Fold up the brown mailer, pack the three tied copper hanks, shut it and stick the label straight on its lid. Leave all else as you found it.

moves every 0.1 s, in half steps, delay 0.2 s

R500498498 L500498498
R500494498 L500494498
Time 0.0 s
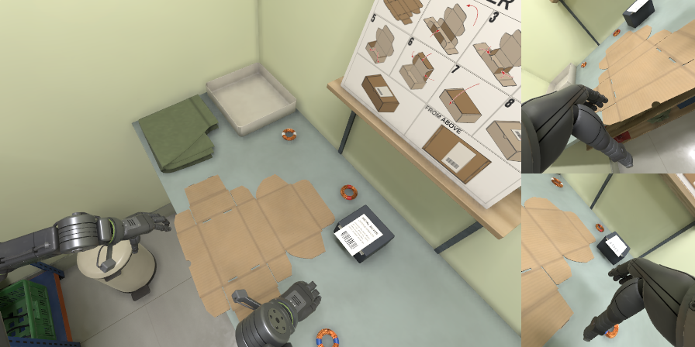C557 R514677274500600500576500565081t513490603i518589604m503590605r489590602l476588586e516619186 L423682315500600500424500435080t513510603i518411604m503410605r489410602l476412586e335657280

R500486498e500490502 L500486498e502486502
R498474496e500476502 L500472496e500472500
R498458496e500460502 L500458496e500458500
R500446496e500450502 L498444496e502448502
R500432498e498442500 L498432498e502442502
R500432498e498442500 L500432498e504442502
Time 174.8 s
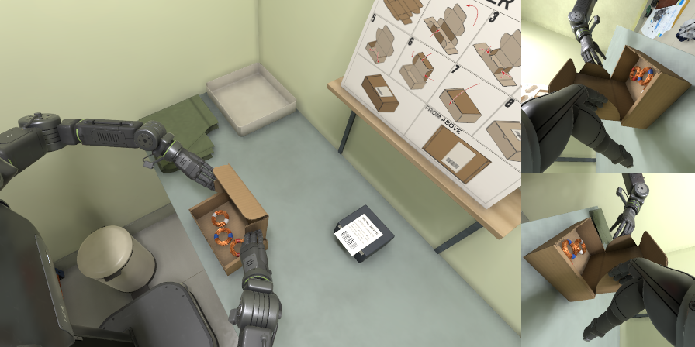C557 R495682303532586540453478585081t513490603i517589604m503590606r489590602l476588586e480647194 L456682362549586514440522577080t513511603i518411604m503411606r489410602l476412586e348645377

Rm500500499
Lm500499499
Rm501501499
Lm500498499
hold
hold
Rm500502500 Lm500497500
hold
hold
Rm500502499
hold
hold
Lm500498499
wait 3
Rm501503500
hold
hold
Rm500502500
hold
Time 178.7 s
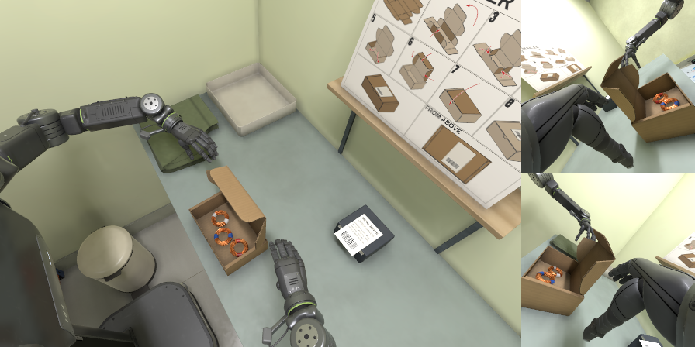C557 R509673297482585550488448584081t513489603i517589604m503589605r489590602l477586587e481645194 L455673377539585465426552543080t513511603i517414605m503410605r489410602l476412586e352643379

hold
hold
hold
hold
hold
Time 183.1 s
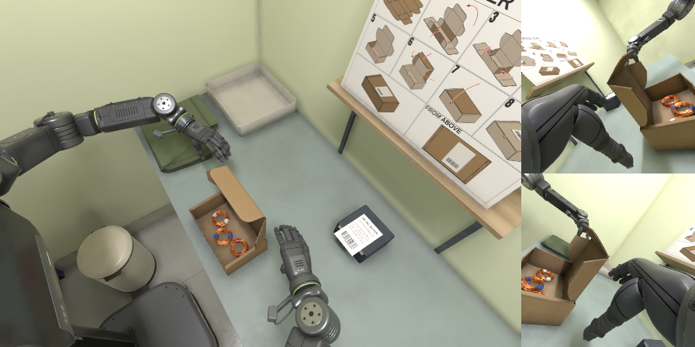C557 R508673306474583549492448585081t513489603i517589604m503589605r489590602l477587586e484647204 L463673373535584458424552539080t513511603i517414605m503410605r489410602l476412586e362646378

R481504530503500556500 L521504472446500515500
R481506530503500556500 L523506472446500515500
R483508531503500555500 L522508474446500515500e546518480
R483508529503502555500 L523508472448500515500
R479506528504500549500 L519506470455500514500
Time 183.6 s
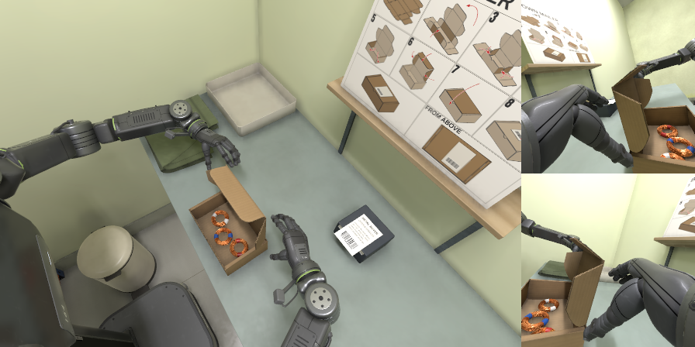C557 R504673313444566550513447584081t513489603i517589604m503589605r489590602l477587586e483652214 L468673367526565429418554519080t513511603i517414605m503410605r489410602l476412586e372651374

R473504528503500536500 L517504465465500511500
R465502527501498508500 L512502459492502503500
R458498524500496480500 L509498451519504494500
R454496520500494460500e507490493 L505496450537506485500t500499500
R454496516503492450500e511486489 L500496452546508482500
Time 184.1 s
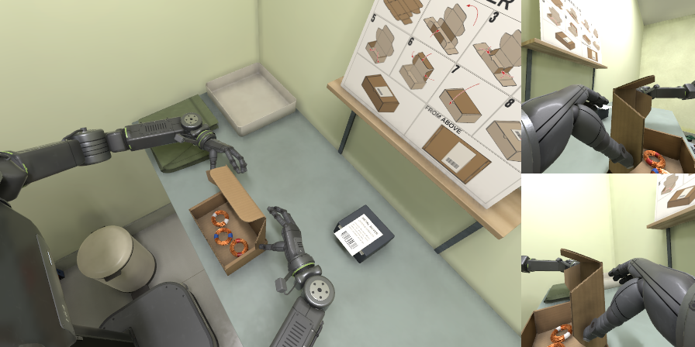C557 R499674319429549551525450583081t513489603i517589604m503589605r489590602l477587586e481656220 L472674359521549415414550508080t513511603i517414605m503410605r489410602l476412586e376654371

R457500510505490448500 L494498457546510476500
R460502502511488449500t500501501 L488502461545512472500t499498501
R459506490519486451500 L477506464541514466500
R457510482524484454500t500503501 L469510465536516461500e468510495
R458516476528482456500t500504501 L463516466532518459500t499497501i501496499
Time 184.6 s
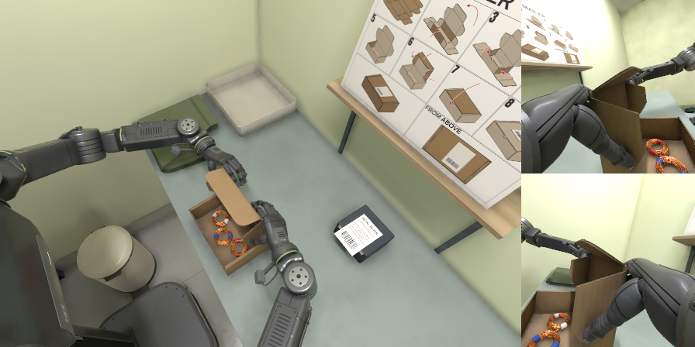C557 R491675322447570549501443582081t513487602i517589604m503589605r489590602l477587586e482655216 L471675351526569433424557530080t513512603i517414605m503410605r489410602l476412586e371654372

R458520474528480458500 L463520468528520460500t500496501
R460524474522478462500t499504501 L463526470527522466500i502496499
R464526475513478465500t499504501 L464526473528522476500
R466524477493482467500 L466524475535518495500
R470520479475488468500i502498501 L470520477541512514500t499497501i502500500
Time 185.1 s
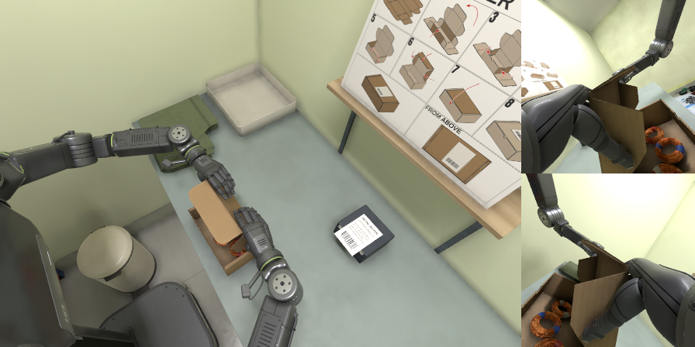C557 R483679318463575555470434569081t513489603i517591604m503589605r489590602l477587586e477659211 L464679345538574445447566553080t513511603i517409604m503410605r489410602l476412586e365657370

R470518481461492468500t499503501e541448492 L472518479544508526500
R472518481455494468500t500503501i502497501 L474520482545506532500i502502501
R474524480453498468500i501497501 L473524484545504532500t500501500i501503501
R478528480455500470500t500499500 L473528485543502532500t500502499
R485522485468500479500t500497500 L479520490532500523500i500503501
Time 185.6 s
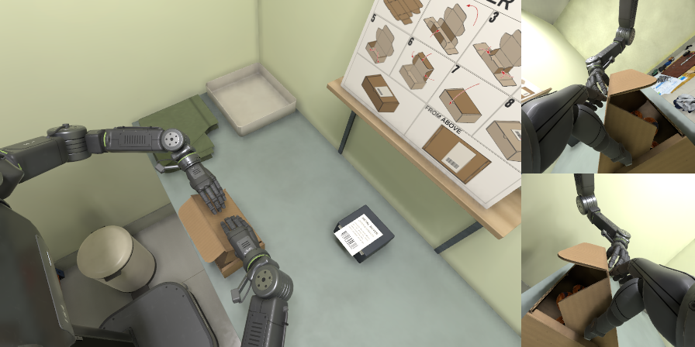C557 R477684313478591535452459577081t512492604i518590604m503589605r489590602l477587586e484650210 L458684341524591467446541574080t512508604i519408603m503410605r489410602l476412586e364650376

L488510495i499503501
Ri500497501 Li499504502
hold
hold
R498500498 Li500504501
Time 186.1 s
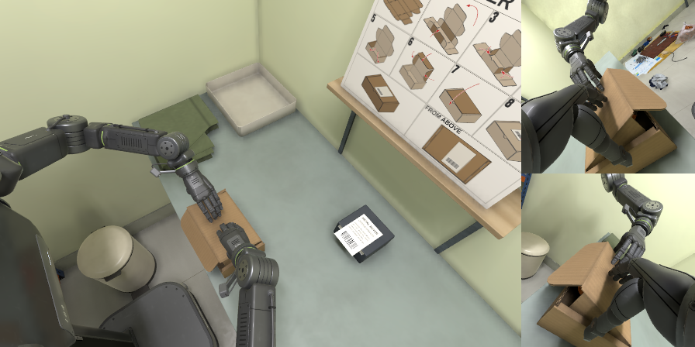C557 R475688310489598518448479583081t512490603i518590604m503589605r489590602l477587586e486647211 L455688340512598483442521579080t512510603i518409604m503410605r489410602l476412586e365647378

Ri499497501
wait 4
Ri500497501
Ri500496501 Li500503501
Li500505501
Ri501496501 Li500506501
Ri501496501 Li500506501
Ri501495501 Li499507502
Ri500495501 Li499508502
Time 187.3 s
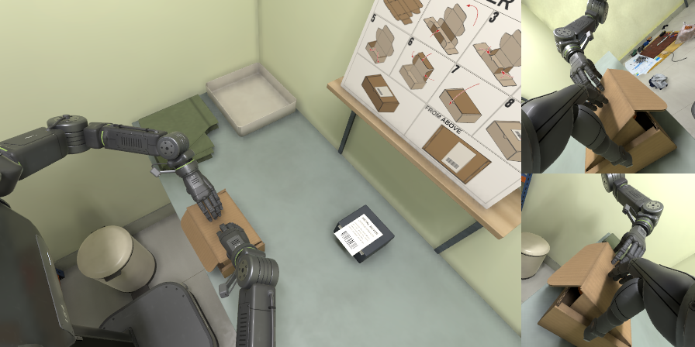C557 R475688310489598518448479583081t512490603i518587605m503589605r489590602l477587586e486647211 L455688340512598483442521579080t512510603i518415605m503410605r489410602l476412586e365647377

Ri500495501 Li499508502
hold
Ri500496501 Li501505501
Li501503501
Ri500496501
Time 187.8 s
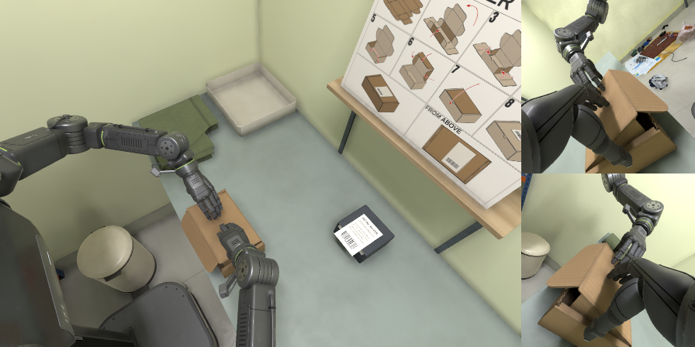C557 R475688310489598518448479583081t512490603i518582606m503589605r489590602l477587586e486647211 L455688340512598483442521579080t512510603i517421606m503410605r489410602l476412586e365647377

Li501502500
Ri499497501 Li501501500
Ri499497501 Li501500500
Ri499498500
hold
Ri500499500 Li500499500
hold
Ri501500500
Li500499499
Ri501500500 Li500498499
hold
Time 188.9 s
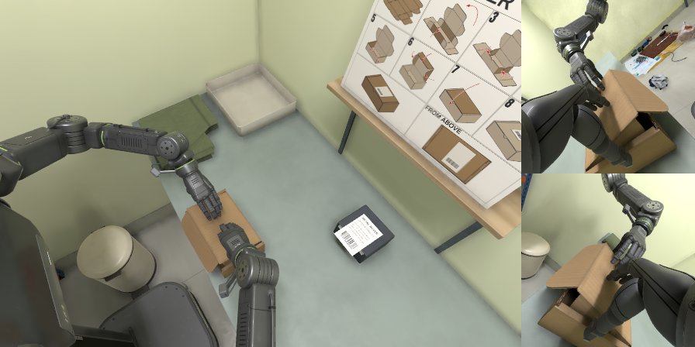C557 R475688310489598518448479583081t512490603i517580606m503589605r489590602l477587586e486647211 L455688341512598483442521579080t512510603i517419606m503410605r489410602l476412586e365647378

R498496498 L498496498i500497499
R498476496500502498500 L502468504502500502500i500494499
R499450494500504498500 L505434512506500503500i500494499e514466519
R499430492500506500500 L516414520508498505500i500496499
R497424494500508500500 L530418523507496507500
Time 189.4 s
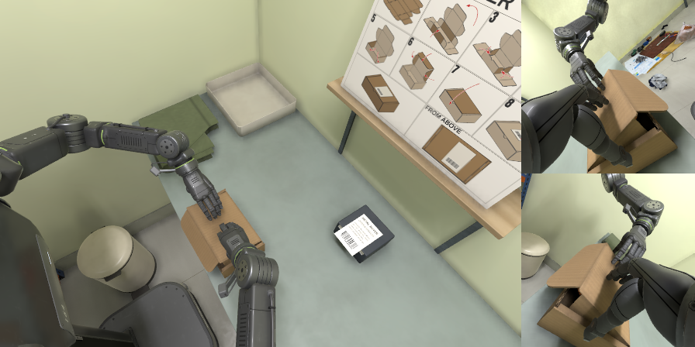C557 R475685310490598518449479583081t512490603i518580606m503589605r489590602l477587586e487646210 L455684341511598484442519579080t512510603i518412605m503410605r489410602l476412586e366645379

R490428497502510500500i500504499 L554440525507494507500
R484436503504512500500i500508498 L574464525509492507500
R469450509508518501500i500508498 L587492516509492507500
R454460516514524499500 L590514506507492509500
R440470521518530498500 L585538494505496509500
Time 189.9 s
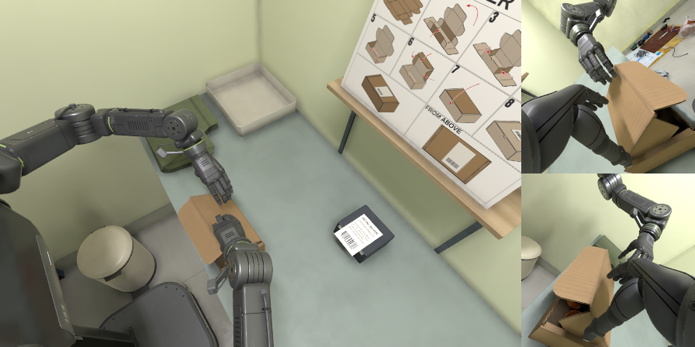C557 R473671310491598520456478587081t512490603i518587605m503589605r489590602l477587586e489641208 L467672347507599491438511578080t512510603i517414605m503410605r489410602l476412586e378640380

R429478526522532498500i500501500 L580554481503502508500
R425482527522532500500 L573570473501506508500
R425484529524532500500 L567578470499508508500
R435492528522530500500 L549590472499506506500
R447502525518526500500 L528594480
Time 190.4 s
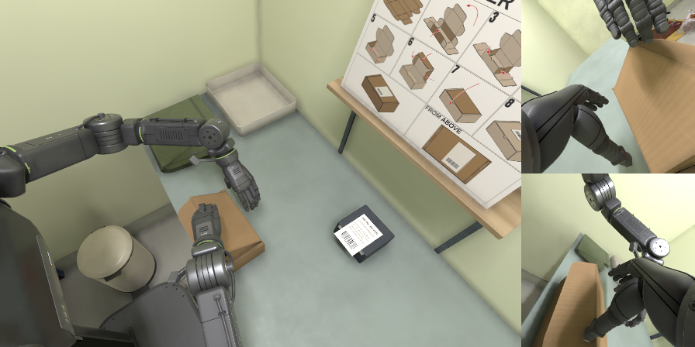C557 R460666316499594535476466591081t512489603i518589604m503589605r489590602l477587586e485648210 L484684343499600492439506579080t512510603i517414605m503410605r489410602l476412586e398642370

R466506517512516499500 L509572487
R481504508506508499500 L501540494502500500500
hold
hold
hold
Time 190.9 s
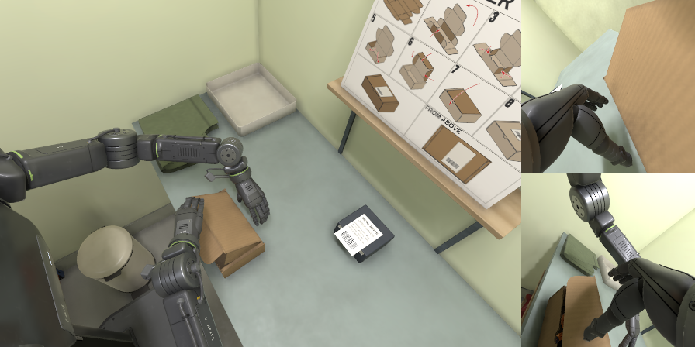C557 R453666320504590543486458590081t512489603i518589604m503589605r489590602l477587586e479658213 L487696341497600492440505580080t512510603i517413605m503410605r489410602l476412586e403647364

hold
hold
hold
hold
R496498500
hold
hold
R498500500
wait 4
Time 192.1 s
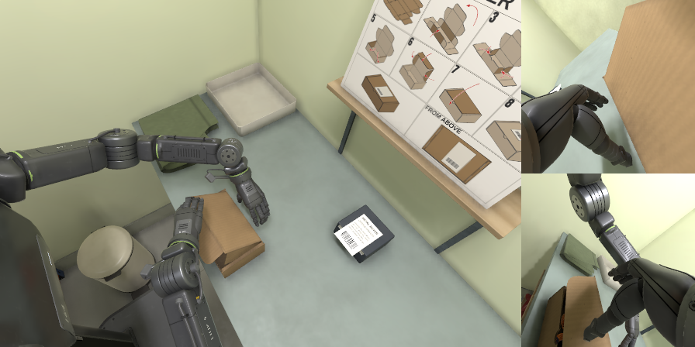C557 R453667320504590543486458590081t512489603i518589604m503589605r489590602l477587586e479658213 L487697341497600492440504580080t512510603i517413605m503410605r489410602l476412586e403647364

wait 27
R502510502 L489500491
R508524505 L479502486
R511534507 L479502486
R513536509
R517534512
R519532514 Lt501501500
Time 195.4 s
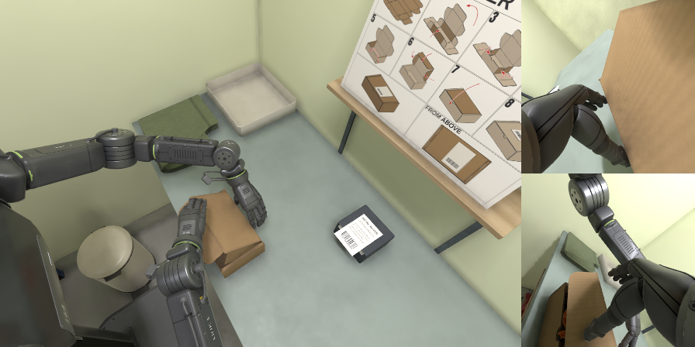C557 R455671321504590542486458590081t512489603i518589604m503589605r489590602l477587586e478658212 L485697339497600493440504580080t512510603i517412605m503410605r489410602l476412586e400648365

R519530514 Li501498499
R519530514
R513530509 Lt502500500i501497499
R506532505
R500534500
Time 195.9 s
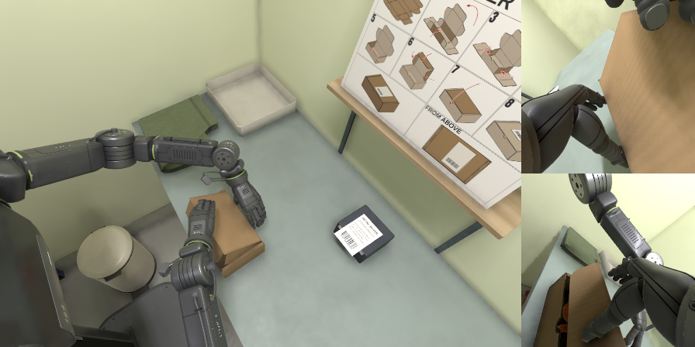C557 R459678324504591542486459590081t515488603i518589604m503589605r489590602l477587586e478659213 L485697339497600492439504579080t512511603i517413605m503410605r489410602l476412586e400648365

R496534498 Li501497499
R492532497496500500500t496502501
R490528497490500499500 Li502499499
R486524499478502496500t495503501 Lt503500500
R486520499470502495500 Lt503499500i502500500
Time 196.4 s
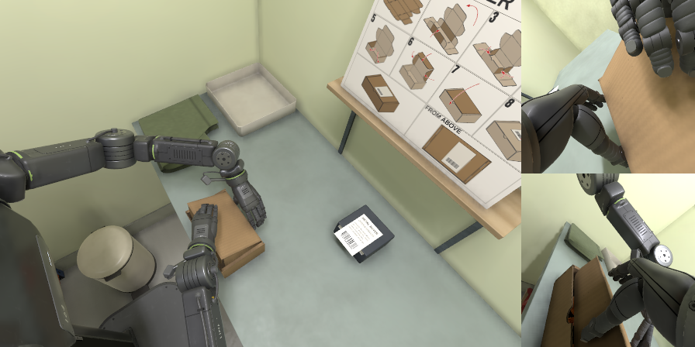C557 R458685324504591540487461591081t514488603i518589604m503589605r489590602l477587586e476661213 L485697339497600492440504580080t512510603i517410604m503410605r489410602l476412586e400648365

R488512499474502496500
Lt503497500
Rt497502500
Lt503497501i500501500
Ri501498501
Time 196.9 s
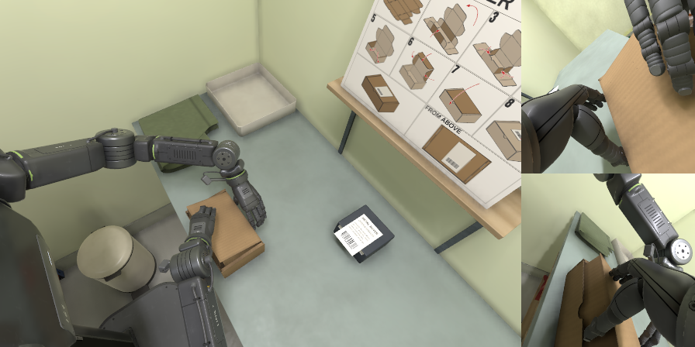C557 R457687323506596527488474596081t512490603i517590604m503589605r489590602l477587586e476661218 L485697339497600492440504580080t513508603i518409604m503410605r489410602l476412586e400648365

hold
Lt503499500i500501500
Rt499501500
hold
Ri501497501 Li500503501
Rt500502500 Li500505502
Li500507502
Li500506502
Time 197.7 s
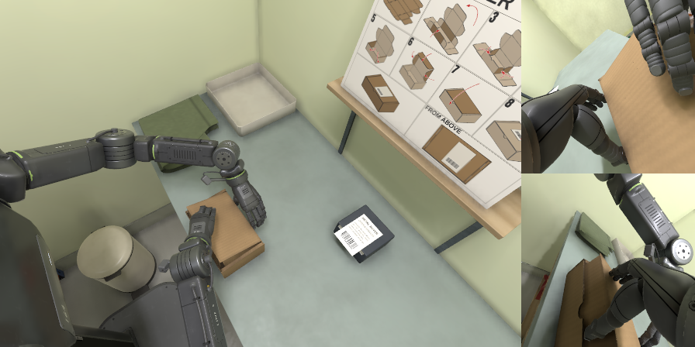C557 R457687323506596527488474596081t512491603i517590604m503589605r489590602l477587586e476661218 L485697339497600492440504580080t513508603i518413604m503410605r489410602l476412586e400648365

Rt499502500i501497501
Rt499502500 Li500504501
hold
Rt499502501
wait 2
Rt499502500i501497501
hold
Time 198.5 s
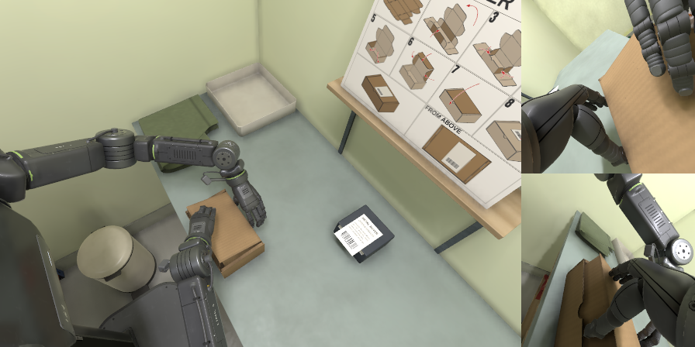C557 R457687323506596527488474596081t513493603i518589604m503589605r489590602l477587586e476661218 L485697339497600492440504580080t513507603i517420606m503410605r489410602l476412586e400648365

Rt499501500 Li501500500
hold
Rt499502500i501497501
hold
Ri501496501
Rt498501500i501495501
hold
Ri501494502
Ri501492502 Lt502499500
Ri500491503
Ri500490503 Li499500500
Ri500490503 Lt501500500
Ri500490502
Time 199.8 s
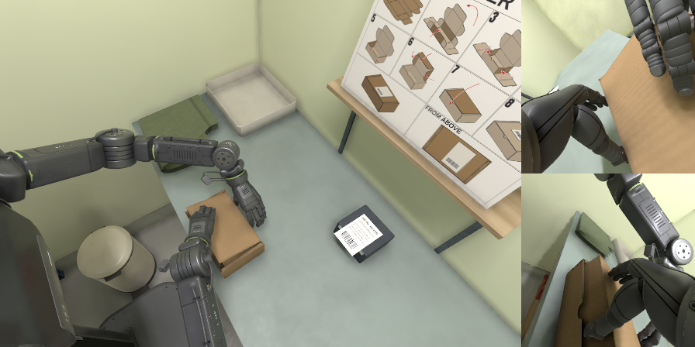C557 R457687323506596527488474596081t513492603i518587605m503589605r489590602l477587586e476661218 L485697339497600492440504580079t514507603i518419606m503410605r489410602l476412586e400648365

R498502498496500500500 Li501494499
R492506497484502497500 Li501492498
R486510497472502495500
R482514494466502495500
R482516494468502497500t500499501i500495501
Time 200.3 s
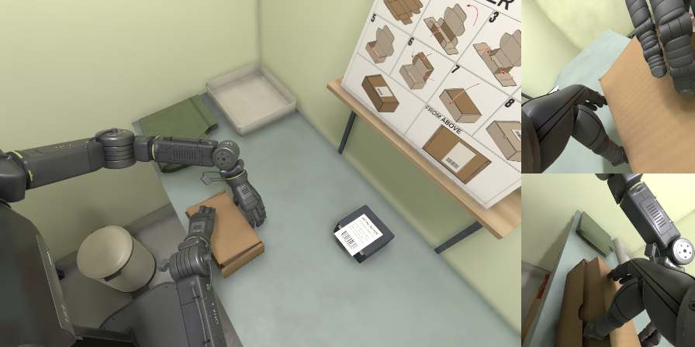C557 R456688323507597523488478597081t513493603i518582606m503589605r489590602l477587586e476661221 L485697339497600492440504580080t514507603i518413605m503410605r489410602l476412586e400648365

R485516493t501497501 Li500499500
R489516493t501497500
R492516495
R496516498i501498500
Ri501499500 Lt500499500
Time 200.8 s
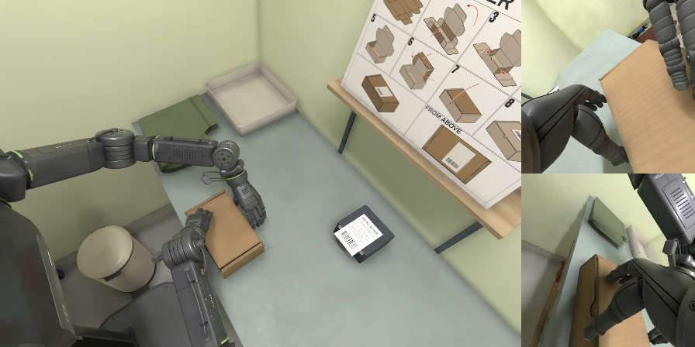C557 R453691322508599507489494599081t512490603i517580606m503589605r489590602l477587586e476662226 L485697339497600492440504580080t514507603i518410604m503410605r489410602l476412586e400648365

R498506498 Lt500499500
Ri501498501
hold
Ri501499500
R498502500
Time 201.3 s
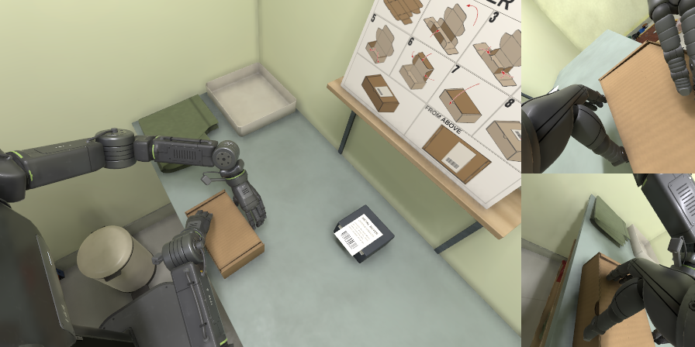C557 R453693322508599507489494599081t513490603i517580606m503589605r489590602l477587586e476662226 L485697339497600492440504580080t514506603i518411604m503410605r489410602l476412586e400648365

Ri501500500
Lt499503501
Lt499504500
Ri501501500
hold
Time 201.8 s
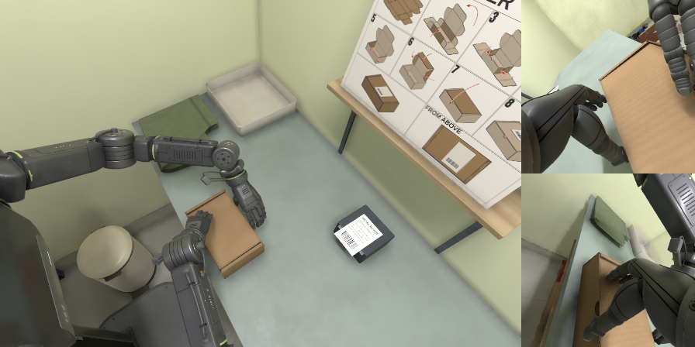C557 R453693322508599507489494599081t513490603i517580606m503589605r489590602l477587586e476662226 L485697339497600492440504580080t513508604i518411604m503410605r489410602l476412586e400648365

Lt500501500
Ri501502499
hold
Ri501503499
hold
Ri501501500
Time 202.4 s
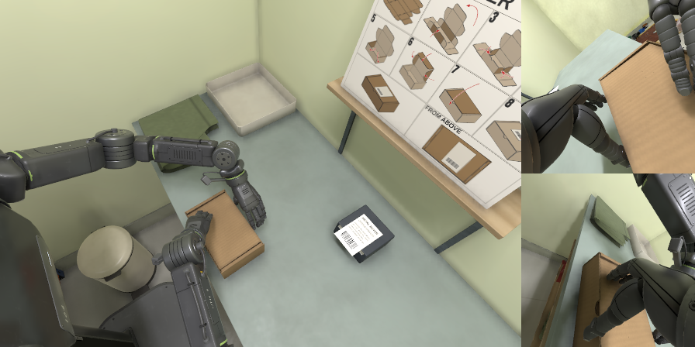C557 R453693322508599507489494599081t513490603i517582606m503589605r489590602l477587586e476662226 L485697339497600492440504580080t513511603i518411604m503410605r489410602l476412586e400648365

hold
Ri500498501
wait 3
Ri500499500m500501500
hold
Ri500500499
hold
hold
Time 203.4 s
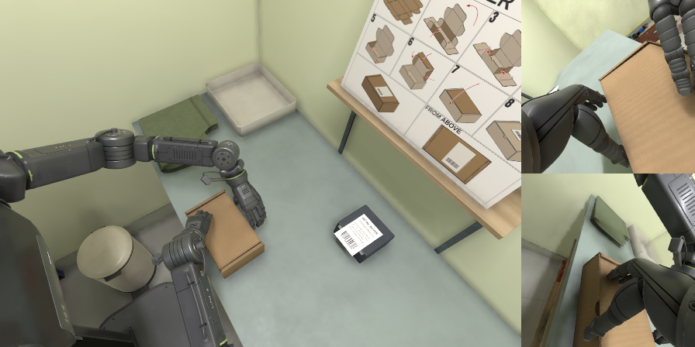C557 R453693322508599507489494599081t513490603i518583606m503590605r489590602l477587586e476662226 L485697339497600492440504580080t513511603i518411604m503410605r489410602l476412586e400648365

hold
Ri499498501
Ri499500501
Ri500503500
Ri500504499
Rm501500500
Ri500503499
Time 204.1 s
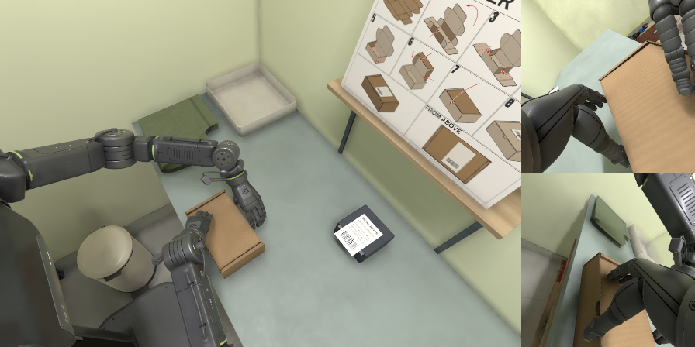C557 R453693322508599506489494599081t513490603i517584606m503590605r489590602l477587586e476662226 L485697339497600492440504580080t513511603i518411604m503410605r489410602l476412586e400648365

hold
Ri500502500
R498496500i500502500 L498496500
R498460498 L502466502e505480509
R500414498t500505501i500496501m500498500r500498500l500498501e534462521 L507428507t500494501i500502500m500502500r500502500l500501501e508464517
R527402490509510495500t500511501i500491501m499492500r500492500l500494503e540454500 L499408514t500488501i500507501m500508500r500508500l500505503
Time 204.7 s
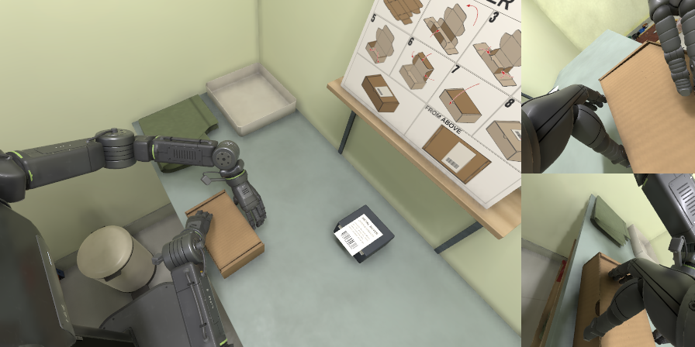C557 R453692322508599506489495599081t513490603i517589604m504590605r489590602l477587586e476662226 L485696339497600492440504580080t513511603i518411604m503410605r489410602l476412586e400647365

R562420484521522492500t500515501i500489500m499488500r500488500l500490505 L482412522500498500500t500484501i500512501m500512500r500512500l500509504
R601454475533536487500t500513500m500488500r500488500l500489504 L453434536502496498500t500486500i500514500m500512500r500511500l500509504
R625480471542544484500t500512500i500492499m500488500r500488500l500488502 L427458548504492498500t500487500i500512500m500512500r500511500l500508503
R639496469546548482500t500512500i500489500m500488500r500488500l500488501 L409474556504492498500t500487500i500512500m500512500r500511500l500508502
R644502467548550480500t500506500i500487500m500488500r500488500l500491500 L400484563504490498500t500486500i500513500m500512500r500511500l500512501
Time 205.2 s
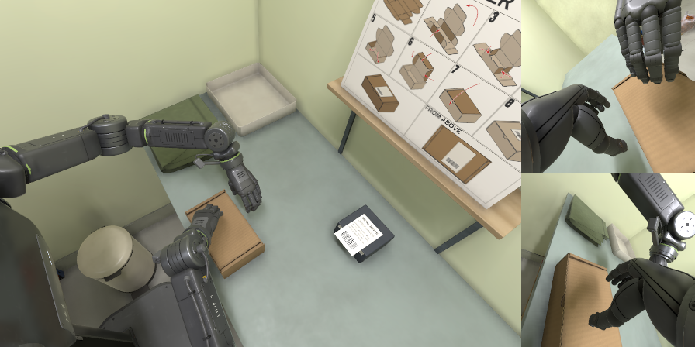C557 R468677319517597520505479598055t513507604i517575605m503575605r489575602l477572592e481656217 L480680345498600494438504578053t513492604i518427605m503425605r489424603l476422590e394641373

R646504467548550480500t500505500i500493500m500490500r500493500l500497500 L396488565504490498500t500488500i500512500m500512500r500512500l500514501
R648506467548550480500t500503500i500495500m500495500r500495500l500498500 L396488565504490498500t500495500i500511500m500512500r500512500l500512500
R647506469548550480500t500503500m500497500r500496500 L396488563504492498500t500498500i500505500m500505500r500508500l500505500
R647506469548550480500t500501500m500499500r500497500 L398488563504492498500t500498500i500504500m500505500r500506500l500505500e394468522
R648506467548552480500t500507499i500496500m500497500 L423492547m500501500l500504500
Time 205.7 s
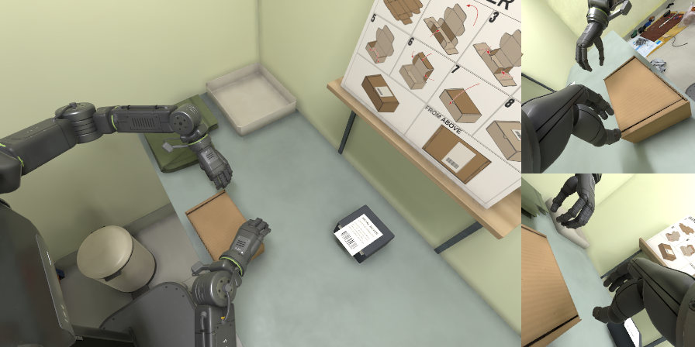C557 R499677313540582541533446577034t513516605i517562605m503562605r489563602l477564592e471661202 L459677359501600497432503574022t513478604i518444605m503442605r489442603l477440592e371638382

R648508467548552480500t500501500i500499500m500499500e405582554 L455494526502496500500t500501500i500501500l500501500
R643514469548552480500e389586594 Lt500498500i500502500m500501500l500502500
R639520473546550480500e370584651 Lt501491498i500505499m500503499
R606542484534538485500t500499500e380562666 Lt500498500i500501500m500501500
R568564498e407534656 Lt500501500i500499500m500501500
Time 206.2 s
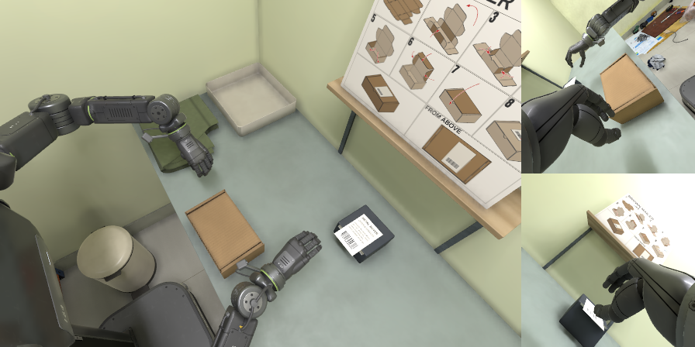C557 R532676307567558547544418538030t513518604i517560605m503561605r489561602l477563592e452677215 L449676365502600499430502572016t513475604i518447605m503445605r489445603l477443592e360634384

R539578512502508502500e481504581
R529574517498502504500e541486516
R521550508 Li500499500
hold
hold
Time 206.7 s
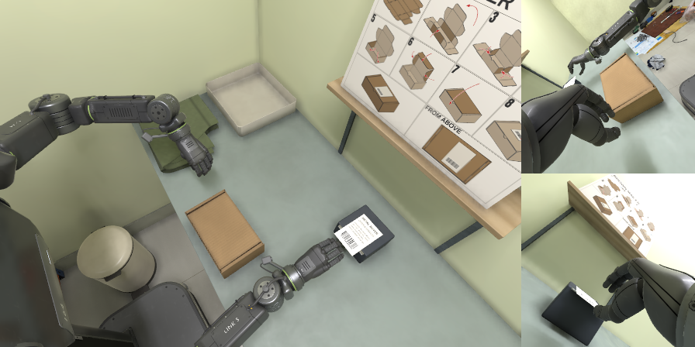C557 R543689309572553544545415528030t513518604i517561605m503561605r489561602l477563592e448679230 L449676366501600498430502572017t513475604i518446605m503446605r489445603l477444592e360634384

hold
hold
hold
R500500498
hold
